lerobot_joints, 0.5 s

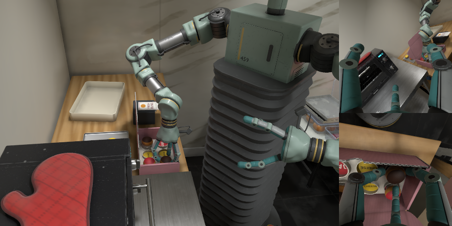R joints 63 40 -102 114 73 -80 76, 405 -153 50, 13 8 -99, 85 50 16, 52, tips 0 -34 146, 29 17 147, -29 18 147. L joints 59 77 -76 115 -12 38 152, 453 201 388, 34 -94 -7, -94 -33 -4, 142, tips 0 82 147, 71 -41 147, -71 -41 147. Torso joints 495. Base. Camera 1061 483 870, -60 -58 -55, -70 71 3
{"right_j1.pos": 63.0, "right_j2.pos": 39.8, "right_j3.pos": -101.7, "right_j4.pos": 114.1, "right_j5.pos": 73.3, "right_j6.pos": -80.4, "right_j7.pos": 76.1, "right_grip.pos": 37, "right_thumb_x.pos": 0.0, "right_thumb_y.pos": -34.0, "right_thumb_z.pos": 146.4, "right_index_x.pos": 29.4, "right_index_y.pos": 17.4, "right_index_z.pos": 146.8, "right_middle_x.pos": -29.3, "right_middle_y.pos": 17.8, "right_middle_z.pos": 147.0, "left_j1.pos": 59.1, "left_j2.pos": 77.0, "left_j3.pos": -75.9, "left_j4.pos": 114.7, "left_j5.pos": -11.8, "left_j6.pos": 37.9, "left_j7.pos": 152.3, "left_grip.pos": 100, "left_thumb_x.pos": 0.0, "left_thumb_y.pos": 82.0, "left_thumb_z.pos": 146.6, "left_index_x.pos": 71.1, "left_index_y.pos": -41.1, "left_index_z.pos": 146.5, "left_middle_x.pos": -71.1, "left_middle_y.pos": -41.1, "left_middle_z.pos": 146.5, "t1.pos": 495.1, "forward.pos": 0.0, "left.pos": 0.0, "turn_left.pos": 0.0}

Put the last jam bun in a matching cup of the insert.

{"right_j1.pos": 81.2, "right_j2.pos": 38.9, "right_j3.pos": -103.0, "right_j4.pos": 126.6, "right_j5.pos": 93.6, "right_j6.pos": -96.2, "right_j7.pos": 89.3, "right_grip.pos": 37, "right_thumb_x.pos": 0.0, "right_thumb_y.pos": -34.0, "right_thumb_z.pos": 146.3, "right_index_x.pos": 29.3, "right_index_y.pos": 17.1, "right_index_z.pos": 146.8, "right_middle_x.pos": -29.0, "right_middle_y.pos": 18.1, "right_middle_z.pos": 146.9, "left_j1.pos": 59.1, "left_j2.pos": 77.0, "left_j3.pos": -75.9, "left_j4.pos": 114.7, "left_j5.pos": -11.8, "left_j6.pos": 38.0, "left_j7.pos": 152.2, "left_grip.pos": 100, "left_thumb_x.pos": 0.0, "left_thumb_y.pos": 82.0, "left_thumb_z.pos": 146.6, "left_index_x.pos": 71.1, "left_index_y.pos": -41.1, "left_index_z.pos": 146.5, "left_middle_x.pos": -71.1, "left_middle_y.pos": -41.1, "left_middle_z.pos": 146.5, "t1.pos": 495.2, "forward.pos": -0.1, "left.pos": 0.1, "turn_left.pos": 0.0}
